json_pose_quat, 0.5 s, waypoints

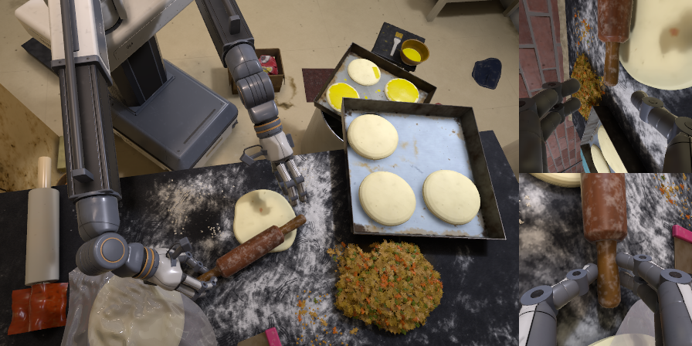R 710 -531 22, 63 29 -72, 76 -41 50, 17, tips 0 -15 144, 12 18 146, -12 19 146. L 763 -274 97, 74 -39 -54, -45 31 -84, 55, tips 0 37 146, 12 -35 147, -12 -35 147. Camera 770 -524 774, -13 34 -93, 82 57 9
{"right": {"position": [0.710, -0.531, 0.022], "rotation": [0.069, 0.754, 0.540, 0.368], "gripper": 0.017, "thumb": [0.000, -0.015, 0.144], "index": [0.012, 0.018, 0.146], "middle": [-0.012, 0.019, 0.146]}, "left": {"position": [0.763, -0.274, 0.097], "rotation": [0.261, -0.428, 0.767, -0.400], "gripper": 0.055, "thumb": [0.000, 0.037, 0.146], "index": [0.012, -0.035, 0.147], "middle": [-0.012, -0.035, 0.147]}}

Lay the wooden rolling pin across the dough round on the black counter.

{"right": {"position": [0.711, -0.532, 0.018], "rotation": [0.068, 0.748, 0.547, 0.370], "gripper": 0.002, "thumb": [0.000, 0.005, 0.134], "index": [0.012, -0.001, 0.139], "middle": [-0.012, 0.000, 0.139]}, "left": {"position": [0.783, -0.287, 0.077], "rotation": [0.249, -0.423, 0.772, -0.405], "gripper": 0.047, "thumb": [0.000, 0.032, 0.145], "index": [0.012, -0.032, 0.146], "middle": [-0.012, -0.032, 0.146]}}
